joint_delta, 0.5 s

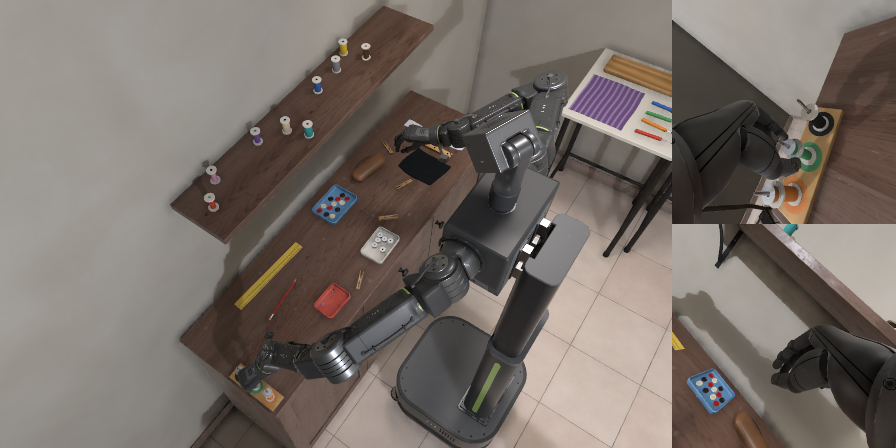R joints 72 82 -90 144 9 -44 77, 453 -195 580, 47 17 -87, 82 30 50, 4, tips 12 31 105, 20 47 105, 5 48 105, -9 34 56, -18 33 50. L joints 61 70 -110 70 38 -33 104, 448 595 295, 1 -1 -100, -57 -82 0, 16, tips 13 -19 104, 12 -60 106, 5 -36 62, -8 -34 55, -18 -32 49. Torso joints 873. Base. Camera -154 796 1903, 38 -41 -83, -80 -60 -7

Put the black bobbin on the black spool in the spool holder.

R500500500500500500500501t500500499i501500501m500500500r500500500l500500500 L567591527660498419423501t500501500i500501500m500500500r500500499l500499501 B500500500
